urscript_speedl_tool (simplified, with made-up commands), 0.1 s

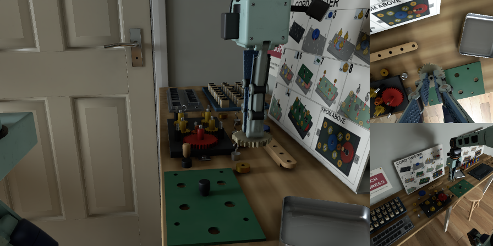R 103 158 495, 0 100 1, 8 1 -100, 13. Base. Camera 261, -1 30 95, 100 2 0

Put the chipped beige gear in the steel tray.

speedl(in_tool([0.058, 0.225, -0.002, 0.00, 0.00, 0.00]), a=5)
rq_move(255)
set_base([0.000, 0.000, 0.00])
